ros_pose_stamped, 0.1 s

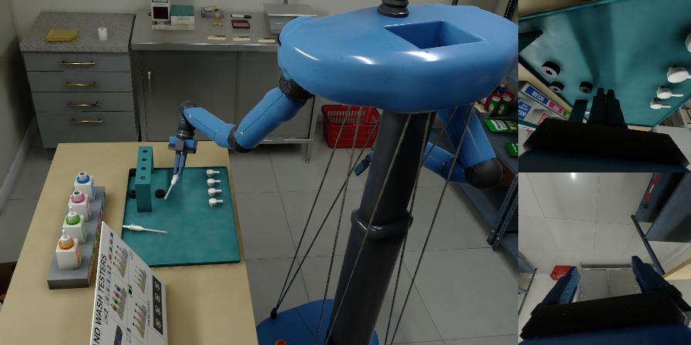R 211 -215 128, 52 0 -85, 0 100 0, 94. L 509 422 74, -39 33 -86, -59 -80 -4, 6. Base. Camera -945 868 1160, 72 -39 -58, -43 -90 7
right_pose: {position: {x: 0.2113, y: -0.2153, z: 0.1284}, orientation: {x: 0.000, y: 0.963, z: -0.001, w: 0.270}}
right_gripper: {position: 0.0940}
left_pose: {position: {x: 0.5086, y: 0.4221, z: 0.0742}, orientation: {x: -0.918, y: 0.297, z: 0.245, w: 0.099}}
left_gripper: {position: 0.0058}
base: {forward: 0.0000, left: 0.0000, turn_left: 0.000}

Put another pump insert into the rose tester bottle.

right_pose: {position: {x: 0.2109, y: -0.2151, z: 0.1287}, orientation: {x: 0.000, y: 0.963, z: -0.001, w: 0.271}}
left_pose: {position: {x: 0.4939, y: 0.4559, z: 0.1188}, orientation: {x: -0.934, y: 0.231, z: 0.239, w: 0.130}}
left_gripper: {position: 0.0000}
